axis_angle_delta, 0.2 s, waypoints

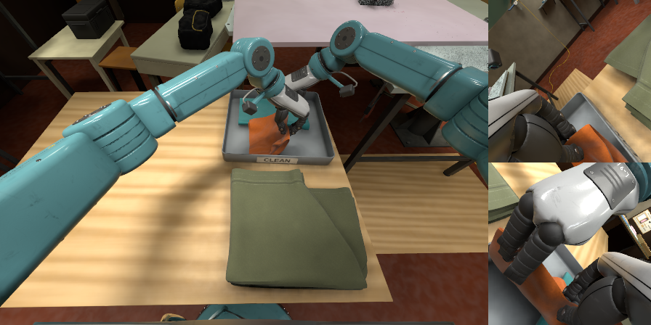R 669 -124 824, 17 0 -99, 4 100 1, 0, tips 13 42 123, 21 54 125, 4 55 126. L 579 -118 824, 7 0 -100, 4 100 0, 0, tips 14 -39 124, 20 -53 125, 2 -53 125. Base. Head 0 55. Camera 203 0 1210, 57 0 -82, 0 -100 0

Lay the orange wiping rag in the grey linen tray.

right position: 0.0 0.0 0.1; rotation: -0.19 -0.97 -0.16 0.2; thumb: 0.6 2.8 -1.5; index: -0.2 -2.1 -1.0; middle: 0.1 -1.3 -0.6
left position: -0.2 0.0 0.0; rotation: -0.72 0.66 -0.21 0.2; thumb: 0.6 -3.2 -1.6; index: 0.0 2.2 -1.1; middle: 0.2 1.1 -0.6
base: 0.0 0.0 0.0
head: -0.1 0.0
